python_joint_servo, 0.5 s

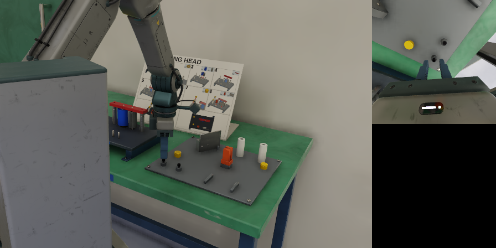R joints 86 30 16 116 -14 35 -116, 190 -429 46, 0 0 -100, -83 56 0, 28. Torso joints 533. Base. Camera -563 118 497, 72 -60 -36, -62 -78 5
arm.servo_j([1.505, 0.529, 0.282, 2.031, -0.250, 0.612, -2.027])
arm.gripper.move(0.028)
torso.move(0.533)
base.move(0.000, 0.000, 0.000)

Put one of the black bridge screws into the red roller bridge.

arm.servo_j([1.492, 0.564, 0.264, 2.038, -0.267, 0.568, -2.013])
